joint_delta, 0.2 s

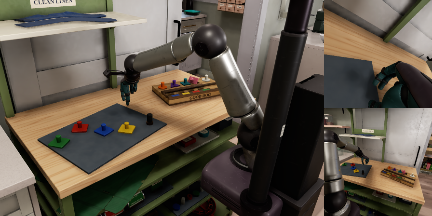R joints -43 31 -32 88 -16 36 54, 626 131 91, 3 -2 -100, 91 -40 3, 29, tips 14 24 124, 24 69 126, 6 68 125, -10 40 66, -22 39 59. Torso joints 600. Base. Camera -322 758 625, 67 -59 -45, -66 -75 2

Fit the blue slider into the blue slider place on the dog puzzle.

R400522477476481564603501t500500500i500500500m500501500r500501499l500500499
